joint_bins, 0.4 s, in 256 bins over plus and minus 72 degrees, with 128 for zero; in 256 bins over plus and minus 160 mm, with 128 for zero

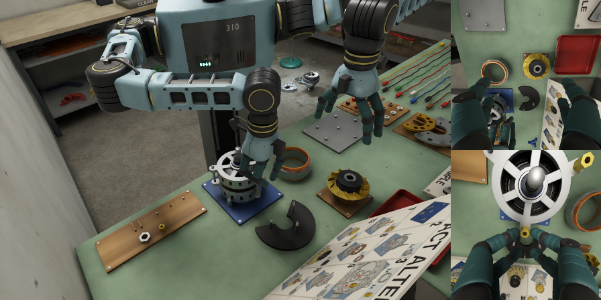R joints 91 7 -90 81 -89 90 126, 457 46 125, 0 0 -100, -62 79 0, 15, tips 19 -16 130, 19 15 130, -19 14 130, -19 -14 130. L joints 127 59 -113 114 -70 91 80, 423 241 220, 0 0 -100, 87 49 0, 110, tips 19 63 131, 19 -63 131, -19 -63 131, -19 63 132. Torso joints 700. Base. Camera 917 -51 611, -76 3 -65, 11 99 -9

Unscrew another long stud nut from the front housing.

128 130 128 129 128 128 167 15 128 133 128 128 124 128 128 124 128 128 133 128 128 128 128 128 128 128 128 251 128 128 128 128 128 128 128 128 128 128 128 128 128 128 128 128
